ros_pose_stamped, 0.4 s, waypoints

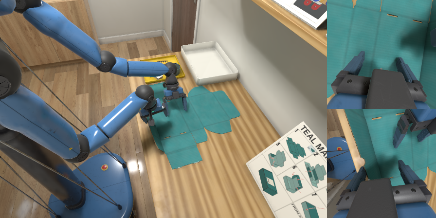R 458 6 80, 21 20 -96, 98 -4 21, 94. L 587 64 20, 1 -50 -87, -100 -1 0, 94. Base. Camera 323 -628 867, 18 64 -75, 96 -28 -2
right_pose: {position: {x: 0.4581, y: 0.0057, z: 0.0797}, orientation: {x: 0.704, y: 0.694, z: 0.149, w: 0.002}}
right_gripper: {position: 0.0940}
left_pose: {position: {x: 0.5872, y: 0.0641, z: 0.0199}, orientation: {x: 0.688, y: -0.678, z: 0.185, w: 0.181}}
left_gripper: {position: 0.0939}
base: {forward: 0.0000, left: 0.0000, turn_left: 0.000}

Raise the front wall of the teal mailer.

right_pose: {position: {x: 0.5128, y: 0.0028, z: 0.0833}, orientation: {x: 0.703, y: 0.694, z: 0.142, w: -0.064}}
left_pose: {position: {x: 0.5854, y: 0.0634, z: 0.0067}, orientation: {x: 0.687, y: -0.680, z: 0.182, w: 0.179}}
left_gripper: {position: 0.0940}
base: {forward: 0.0002, left: 0.0000, turn_left: 0.000}
